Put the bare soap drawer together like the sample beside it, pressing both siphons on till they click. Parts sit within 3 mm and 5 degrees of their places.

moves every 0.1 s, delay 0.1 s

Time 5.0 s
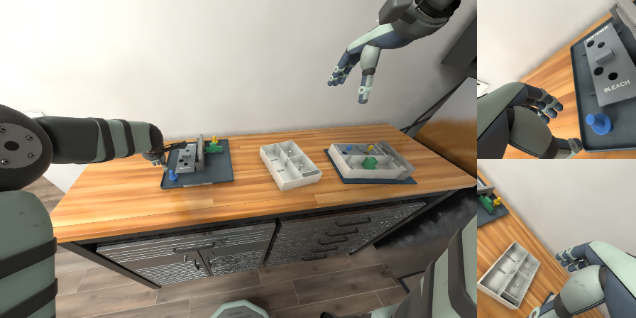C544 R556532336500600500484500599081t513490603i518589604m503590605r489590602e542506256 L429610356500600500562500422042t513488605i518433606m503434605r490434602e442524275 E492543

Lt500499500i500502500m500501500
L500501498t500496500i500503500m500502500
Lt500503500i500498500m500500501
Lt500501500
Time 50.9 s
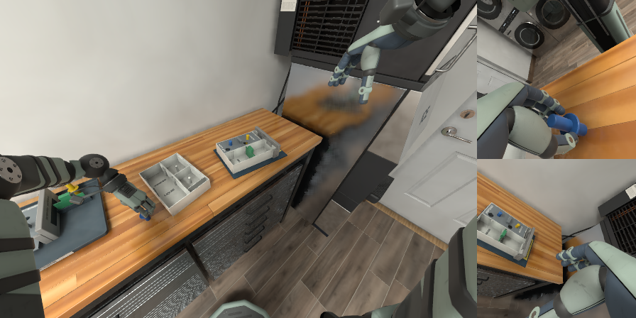C544 R556532336500600500484500599081t513490603i518589604m503590605r489590602e542506256 L419627317500600500407500537026t513479604i517442605m503439605r490442602e414540279 E492543

Lt500498501m500504501r500505500
Li500504500m500504500
Lt500497500i500504500m500505500r500506500
Lt500496500i500504500m500505500r500506500
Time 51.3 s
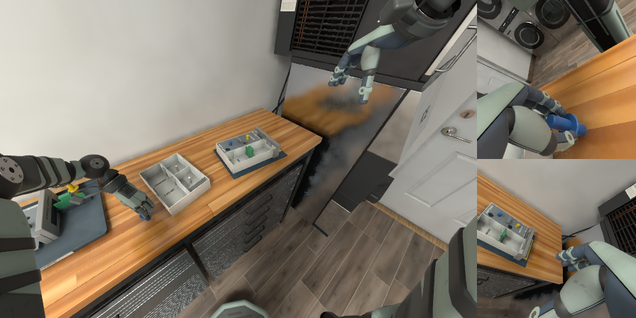C544 R556532336500600500484500599081t513490603i518589604m503590605r489590602e542506256 L418627317500600501407500537020t513477605i517446605m503444605r490447602e414540279 E492543

Lt500495500i500504500m500505500r500506500
Li500505500m500505500r500506500
Lt500496500i500505500m500505500r500506500
Lt499500500i500501500m500505500r500506500
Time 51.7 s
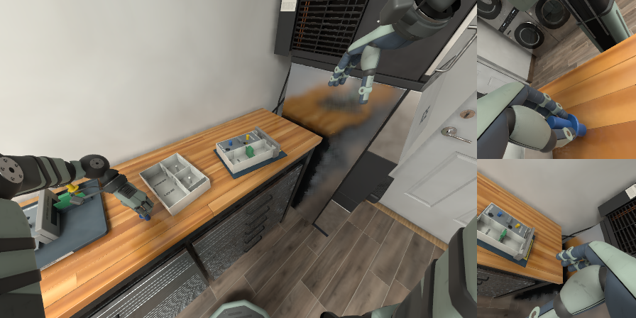C544 R556532336500600500484500599081t513490603i518589604m503590605r489590602e542506256 L418627317500600501407500537012t513474605i517450605m503449605r489453603e414540279 E492543

Lt500496499i500501499m500501499r500501500
Lt501490497i500504499m500501499
Lt501485495i500506498m500502498
L501497499t500490497
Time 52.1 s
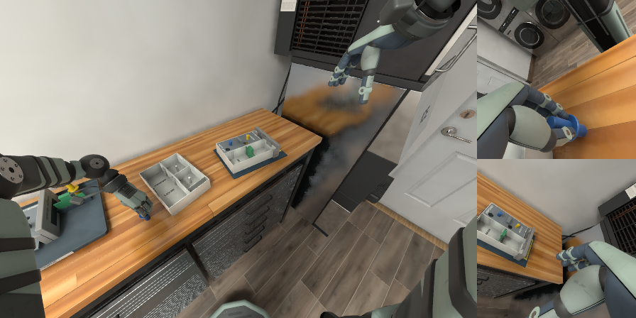C544 R556532336500600500484500599081t513490603i518589604m503590605r489590602e542506256 L418627317500600501407500537009t513471604i518450606m503449606r489455603e414540279 E492543

L501486499t500491497i500507497m501505498r500501500
L501473499
L501464498t500490497i499507498
L501460499i499506498
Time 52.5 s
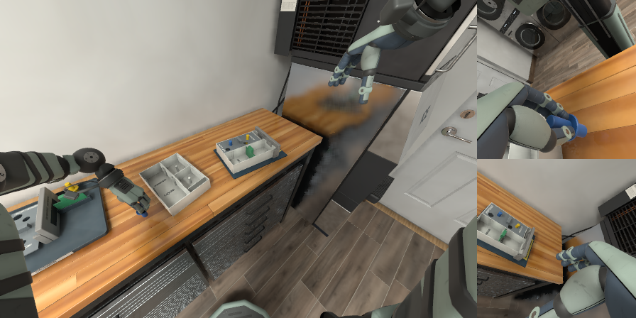C544 R556532336500600499484500599081t513490603i518589604m503590605r489590602e542506256 L419619317500600501407499536009t513472604i518451605m504450605r489456603e414538276 E492543

L503462508
L505468517500497500500t501489497m500505498
L506478525500486500500
L507487530499476500500i500507498
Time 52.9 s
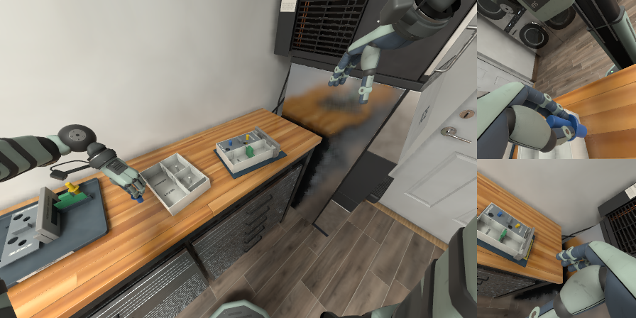C544 R556532336500600500484500599081t513490603i518589604m503590605r489590602e542506257 L420603322499600501405499532009t513472604i518451605m504450605r489456603e408535271 E492543

L509494537500472500500t501488496
L511497542500471500500t501487496
L512499546500470500500i499508497m500506498
L512500548501470501500
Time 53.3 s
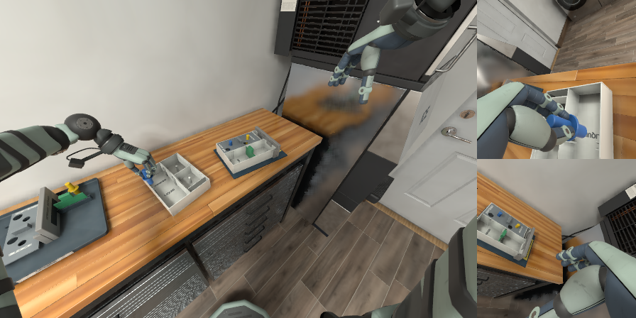C544 R556532336500600500484500599081t513490603i518589604m503590605r489590602e542506257 L423601340500600499401500490008t513471604i518451605m503450605r489456603e408538272 E492543

L512500548501470501500
L512501546501470501500
L510504541501471501500
L509506534501473501500
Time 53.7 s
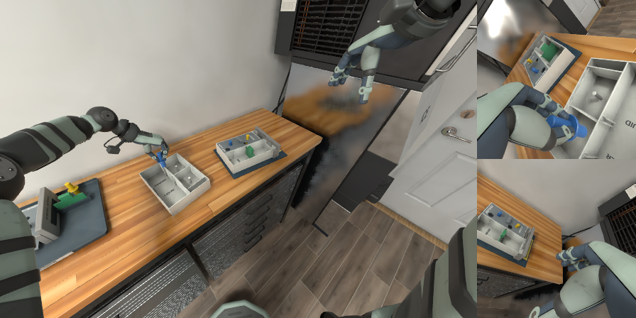C544 R556532336500600500484500599081t513490603i518589604m503590605r489590602e542506256 L428602363500600500418500442008t513471604i518451605m503450606r489456603e415542280 E492543

L507510527501481501500
L505515520500489501500
L503519512500495500500
L502519506
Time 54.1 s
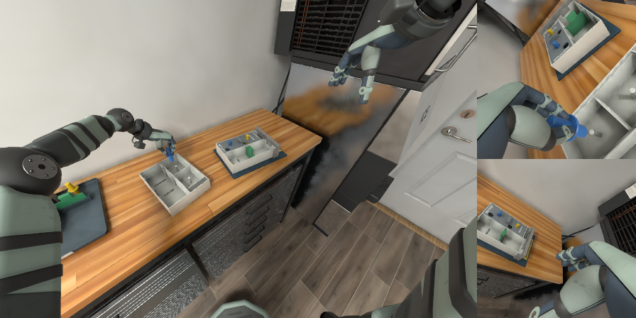C544 R556532336500600500484500599081t513490603i518589604m503590605r489590602e542506256 L430607372499600499431499427008t513471604i518451605m503450606r489456603e419546285 E492543

L501512501
hold
hold
L501499498
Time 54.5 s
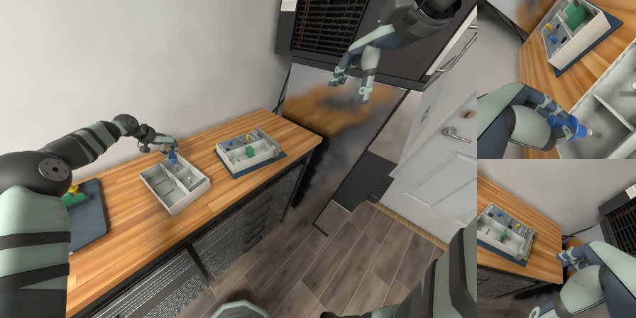C545 R556532336500600500484500599081t513490603i518589604m503590605r489590602e542506256 L431611373500600500432500427008t513471604i518451605m503450606r489456603e420549287 E492543

hold
hold
L500502498501500500500
L500504498502500500500
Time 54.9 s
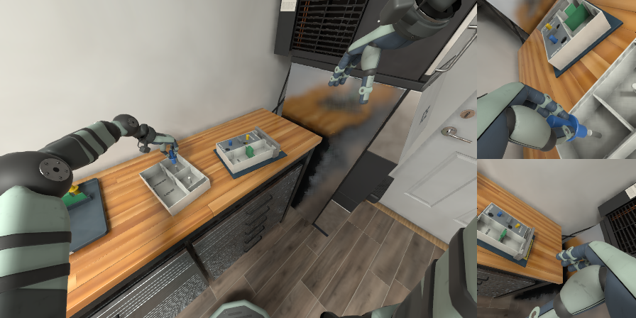C544 R556532336500600500484500599081t513490603i518589604m503590605r489590602e542506256 L431611374500600500432500427008t513471604i518451605m503450606r489456603e420550287 E492543

L500504498502500499500
L501504497502500499500
L501505497502500499500
L501505498
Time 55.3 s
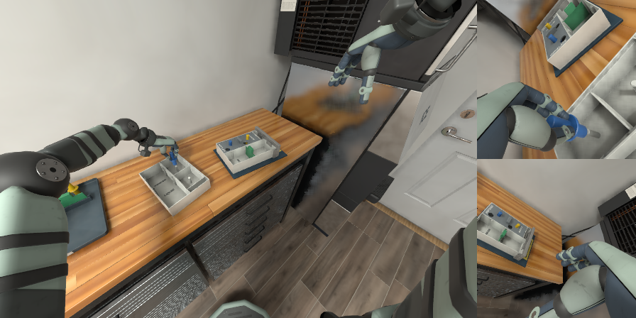C544 R556532336500600500484500599081t513490603i518589604m503590605r489590602e542506256 L431614373501600503432503427008t513471604i518451605m503450606r489456603e419549286 E492543

L501505498
L501505498501500500500
L501505498
L500504498
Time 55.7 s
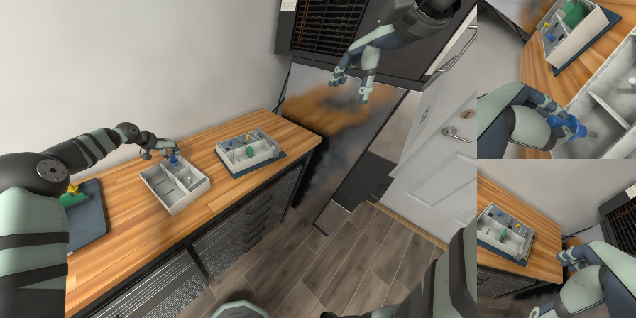C544 R556532336500600500484500599081t513490603i518589604m503590605r489590602e542506256 L431616373501600504432504427008t513471604i518451605m503450606r489456603e419550286 E492543

L500504498
L500505499
L501505499m501506497
L501504499
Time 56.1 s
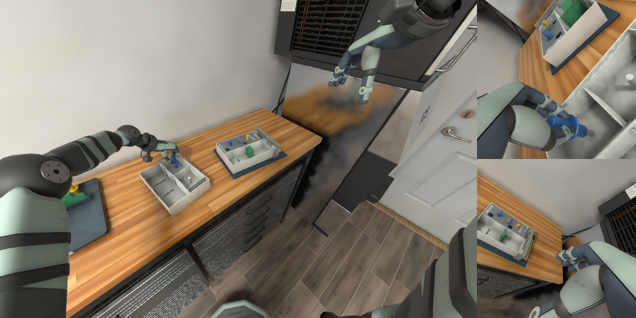C544 R556532336500600500484500599081t513490603i518589604m503590605r489590602e542506256 L431619373501600504432504427008t513471604i518451605m503450606r489456603e419551287 E492543

L501505498
L501505498
L501505498
L500504498
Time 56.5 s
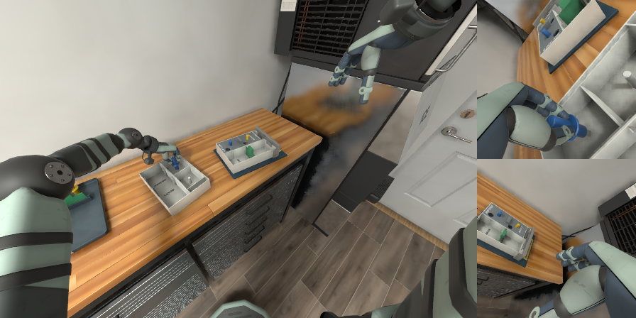C544 R556532336500600500484500599081t513490603i518589604m503590605r489590602e542506256 L431621373501600504432504427008t513471604i518452605m504450605r489456603e419552287 E492543

L500504498
L500505498
L501505499
L501504499
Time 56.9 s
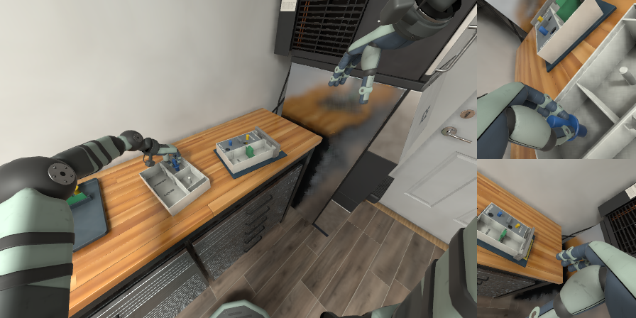C544 R556532336500600500484500599081t513490603i518589604m503590605r489590602e542506256 L431624373501600504432504427008t513471604i518452605m504450605r489456603e419553288 E492543

L501506498
L500508498
L500510498
L500512499
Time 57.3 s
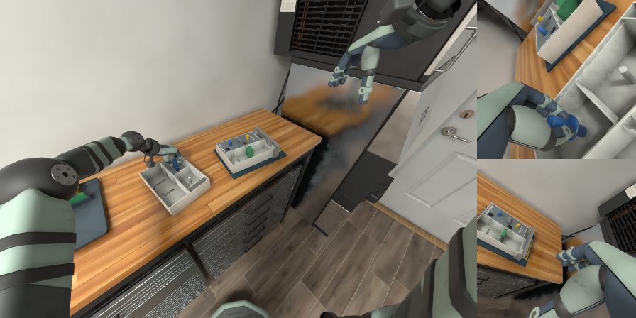C544 R556532336500600500484500599081t513490603i518589604m503590605r489590602e542506257 L431624374501600505432505427008t513471604i518452605m504450605r489456603e418554289 E492543

L500514499
L500516499t501486495m500504498
L500519499
L499501502500500500500
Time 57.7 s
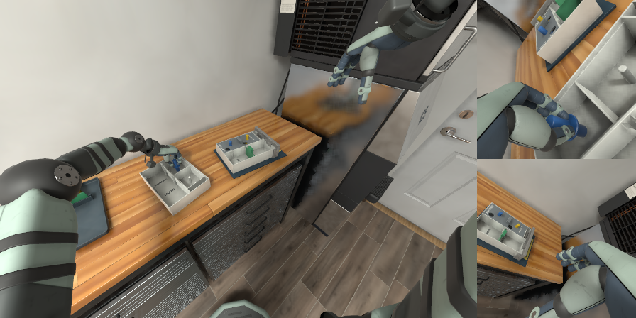C544 R556532337500600500484500599081t513490603i518589604m503590605r489590602e542507258 L431624375501600506432505427008t514471604i518451605m503450605r489456603e418555290 E492543

hold
hold
hold
hold
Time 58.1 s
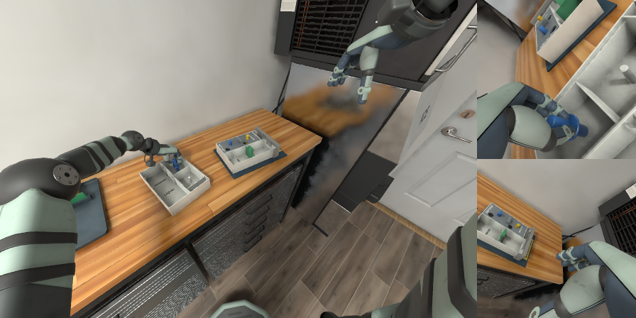C544 R556532337500600500484500599081t513490603i518589604m503590605r489590602e542507257 L431624374501600505431504427008t514471604i518451605m503450605r489456603e419555289 E492543

hold
L500501499
L500498498
L500495497
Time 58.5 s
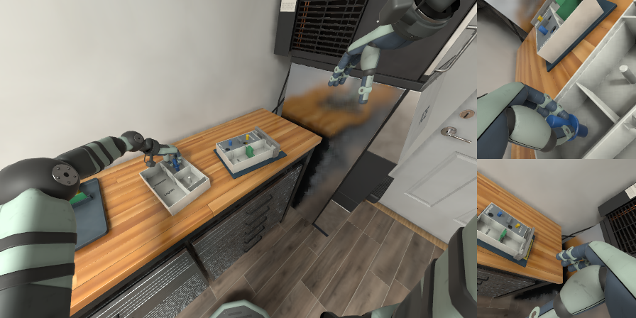C544 R556532336500600500484500599081t513490603i518589604m503590605r489590602e542506257 L431624374501600505432505427008t514471604i518451605m503450605r489456603e419554288 E492543

L501495497
hold
hold
hold
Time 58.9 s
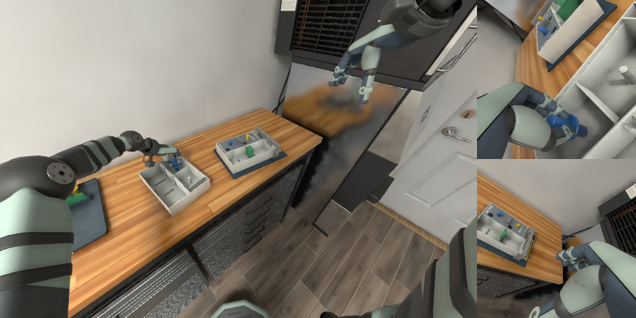C545 R556532336500600500484500599081t513490603i518589604m503590605r489590602e542506256 L431623373501600505432505427008t514471604i518451605m503450605r489456603e419552287 E492543

hold
Lt500487496m500504499
Lt500494498i500504499m500502499
Lt500500499i500499500m500500499
Lt500501500m500499500r500499500
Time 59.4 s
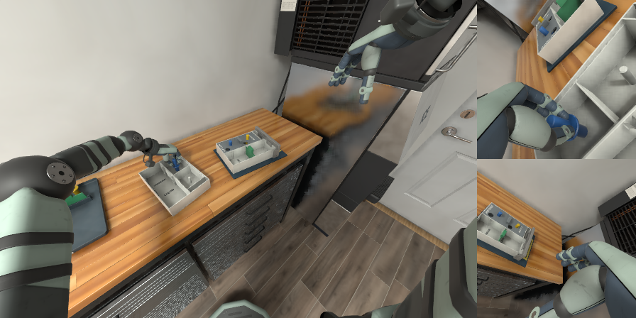C545 R556532336500600500484500599081t513490603i518589604m503590605r489590602e542506256 L431623373501600505432505427008t514471604i518451605m503450605r489456603e419552287 E492543

hold
Lt500501500i500499500m500499500r500498500
Lt500501500i500498500m500498500r500497500
Lt500505500i500494500m500495500r500494500
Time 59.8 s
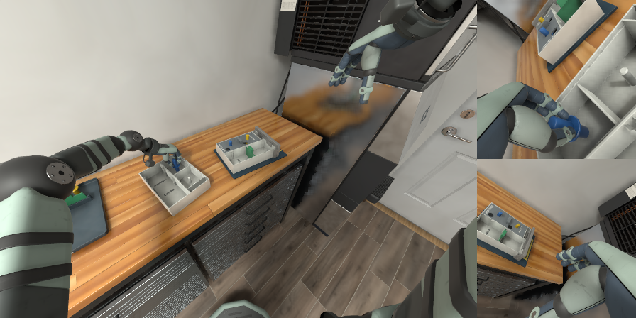C544 R556532336500600500484500599081t513490603i518589604m503590605r489590602e542506256 L431623373501600506432505427012t514473604i518449605m503448606r489455603e419552287 E492543

Lt500507500i500492500m500493500r500489500
Lt499506500r500489500
Lr500490500
L500499498
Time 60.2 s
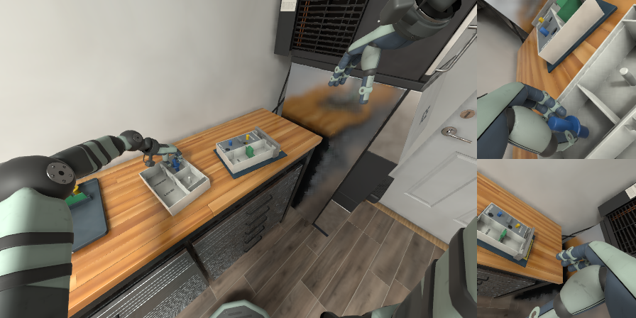C544 R556532336500600500484500599081t513490603i518589604m503590605r489590602e542506256 L431623373501600506432505427024t513479604i518442605m503442605r489445602e419552287 E492543

hold
L500490499t500501500
L501475499
L492465495500497500500
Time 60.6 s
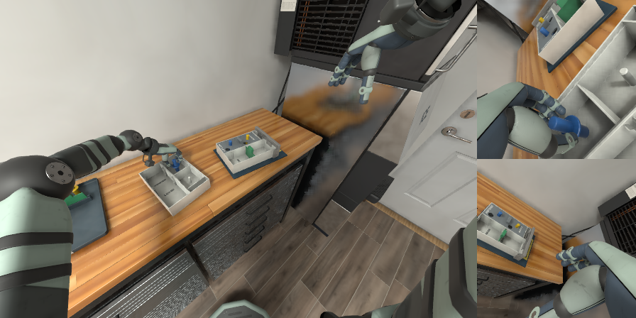C544 R556532336500600500484500599081t513490603i518589604m503590605r489590602e542506256 L431621373501600505432505427027t513480604i518441605m503440606r489440603e419552287 E492543

L479462490500492500500
L464471485499485500500t500504500i499496500m500497500r500497500
L451485482499478500500i499495500m500496500r500496500
L444495480499474500500t500504500
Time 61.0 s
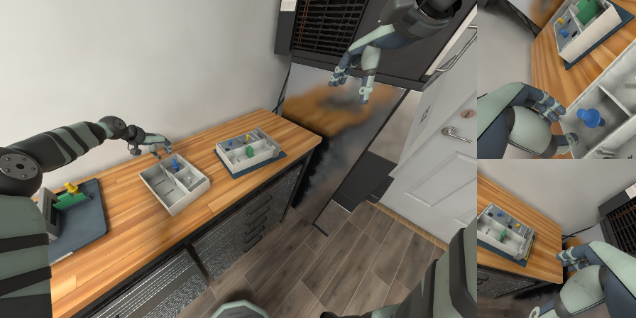C544 R556532336500600500484500599081t513490603i518589604m503590605r489590602e542506256 L422607370500600505441504419029t513481604i518440605m503440606r489439603e416542280 E492543

L442499479499474500500i500498500
L442500479499475500500
L443500480499475500500
L444499480499475500500
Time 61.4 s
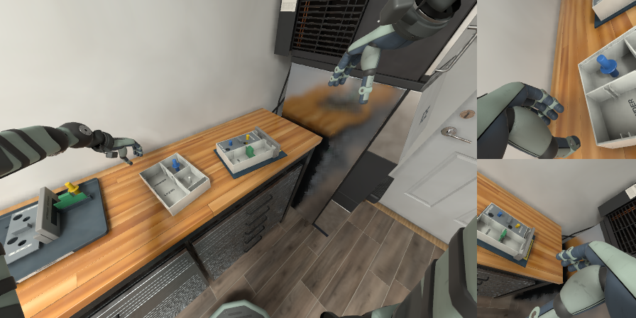C544 R556532336500600500484500599081t513490603i518589604m503590605r489590602e542506256 L393606360499600504482503402036t513485604i517436605m503437606r489436603e409535270 E492543

L444499479498475500500
L443499479498474500500
L443499480499475501500
L443499480500475501500
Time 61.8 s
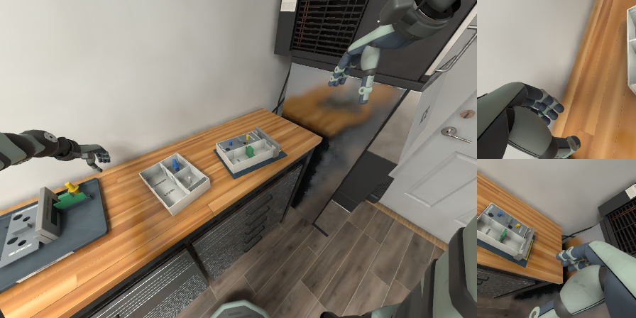C544 R556532336500600500484500599081t513490603i518589604m503590605r489590602e542506257 L371606353500600501516501401036t513485604i517436605m503436606r489436603e405535267 E492543

L443500480499474500500
L449503481499476500500
L459506484500479500500
L472511489500486500500
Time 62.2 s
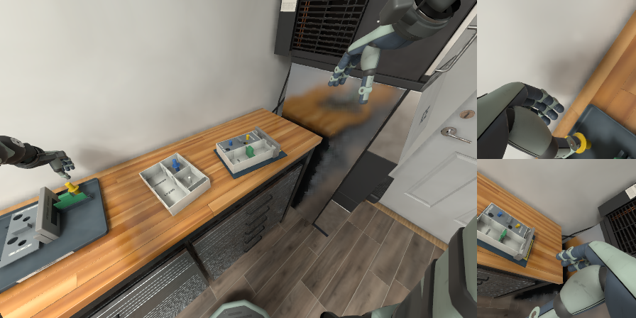C544 R556532336500600500484500599081t513490603i518589604m503590605r489590602e542506257 L346606344500600500552500414036t513485604i517436605m503436606r489436603e400540266 E492543

L484516493500494500500
L493513496
L499505498
hold
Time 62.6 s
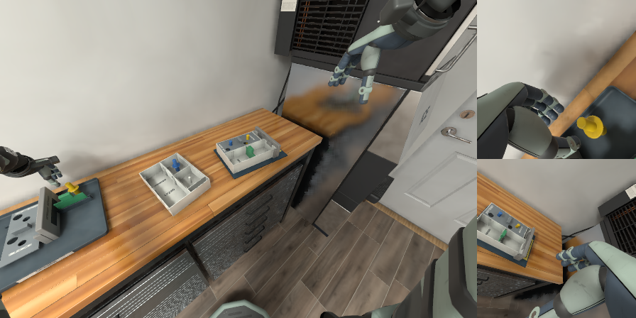C544 R556532336500600500484500599081t513490603i518589604m503590605r489590602e543506256 L336613341500600500563500422036t513485604i517436605m503436606r489436603e397546267 E492543

hold
hold
L503500499i500501500m500501500r500501500
L506507502t500499500r500503500
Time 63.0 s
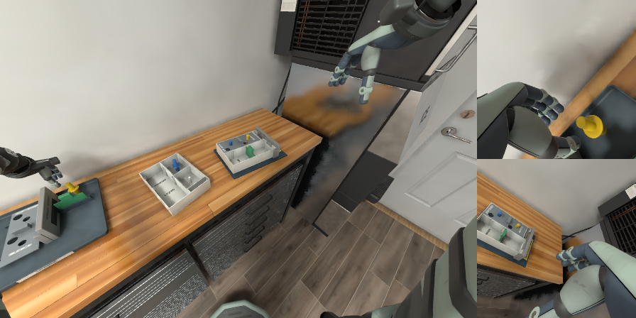C544 R556532336500600500484500599081t513490603i518589604m503590605r489590602e542506257 L336613341500600500562500422036t513485604i517436605m503436606r489436603e397546268 E492543

L508514505500500501500t500494499i500504499m501502499
L507519504t500499500i500502500m500502500
L505521502t500499500i500501500m500501500
L503517500t500495500i500503500m500502500
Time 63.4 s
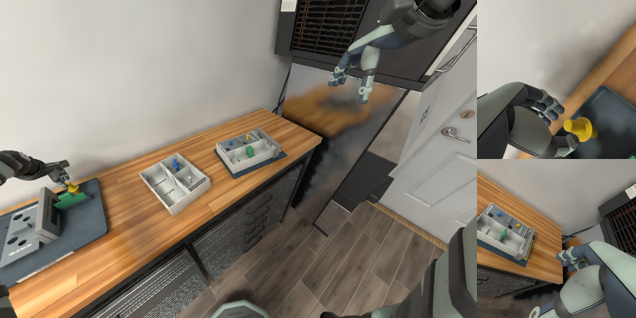C544 R556532336500600500484500599081t513490603i518589604m503590605r489590602e542506256 L339620343500600500562500422031t513482604i517439605m503438605r489438603e397549270 E492543

L502512498t500501500i500501500m500501500
Lt500495499i500504499m500502499
L501500498t500502500i500499500m501500500
Lm500499500
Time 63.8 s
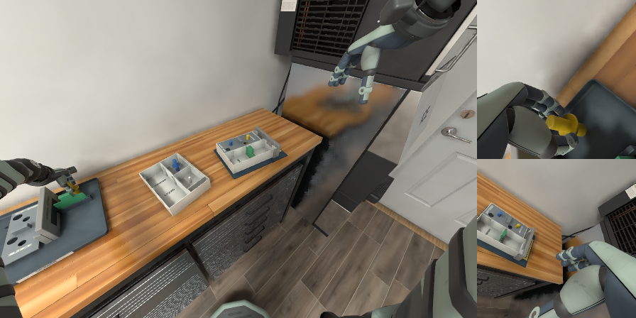C544 R556532336500600500484500599081t513490603i518589604m503590605r489590602e543506256 L339625343500600500562500422028t513481604i517441605m503440605r489439603e397551270 E492543

Lt500500501i500502501m500503501r500504500
Lt500497500i500504500m500504500r500506500
Lt500496500i500505500m500505500r500506500
Lt500496500i500506500m500506500r500506500
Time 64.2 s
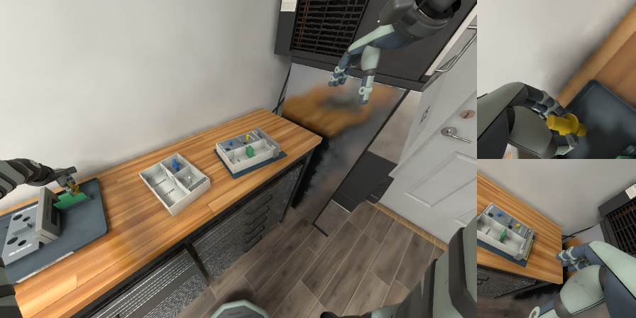C544 R556532336500600500484500599081t513490603i518589604m503590605r489590602e542506256 L339625343500600500562500422026t513480604i517442606m503442605r489442603e397551270 E492543

Lm500505500r500506500
Lt500497501i500505500m500505500r500506500
Lt500497501i500506500m500505500r500506500
Lt500496500i500506500m500505500r500506499
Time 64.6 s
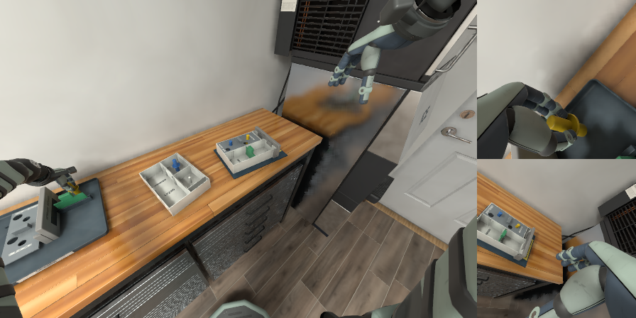C544 R556532336500600500484500599081t513490603i518589604m503590605r489590602e543506256 L339625343500600500562500422016t513476604i517448606m504448605r489449603e397551271 E492543

Lt500494500i500506500m500505500r500506499
Lt500497499i500502499m500501499r500505500
Lt500491498i500504498m500501499
Lt501486495i500506497m500503498
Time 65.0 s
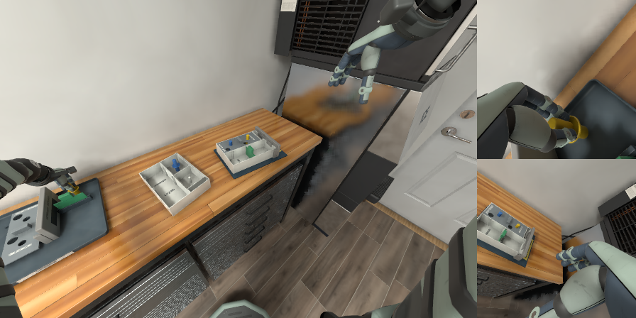C544 R556532336500600500484500599081t513490603i518589604m503590605r489590602e542506256 L339625343500600500562500422010t513475605i518453606m503452606r489456602e397551271 E492543

Lt501483495i499509497m500505498
Lt502485495
L502491499m500506497r500501500
L502478499i500510496
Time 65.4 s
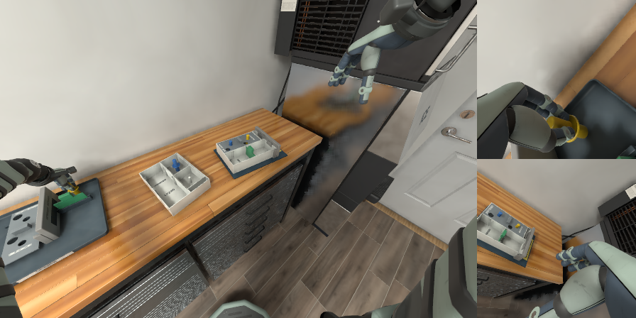C544 R556532336500600500484500599081t513490603i518589604m503590605r489590602e543506256 L339625343500600500562500422008t513472605i517452606m503451606r489457602e397551270 E492543

L502466499i500510496
L503459499
L512459500
L526465502499502500500
